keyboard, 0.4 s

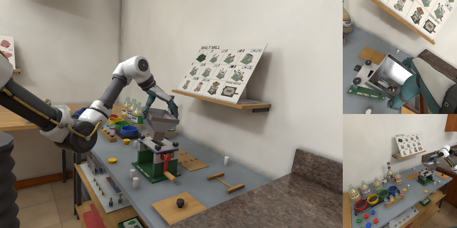R -35 203 851, -1 100 8, 92 -2 40, 96, tips 16 -14 121, 22 114 119, 5 111 123, -12 112 119, -28 105 102. Base. Camera 471, 2 22 98, 100 -8 0

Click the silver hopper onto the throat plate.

> d1 r6 w23 i1 q5 l3 x1
